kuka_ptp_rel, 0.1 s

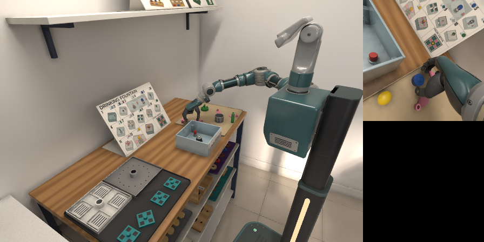R joints 88 39 -101 87 84 -41 8, 631 -68 926, 0 0 -100, 74 67 0, 54, tips 15 13 125, 24 81 125, 6 81 126, -10 40 66, -22 39 60. Torso joints 703. Base. Camera -138 830 1565, 61 -63 -48, -73 -68 -3

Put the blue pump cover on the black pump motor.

PTP_REL {A1 -0.73, A2 0.13, A3 0.02, A4 -0.10, A5 -0.58, A6 0.95, A7 -0.01}
GRIP(47.9)
SET_thumb({thumb_x -0.1, thumb_y 4.0, thumb_z 0.0})
SET_index({index_x 0.0, index_y -4.2, index_z 0.0})
SET_middle({middle_x 0.0, middle_y -4.1, middle_z 0.0})
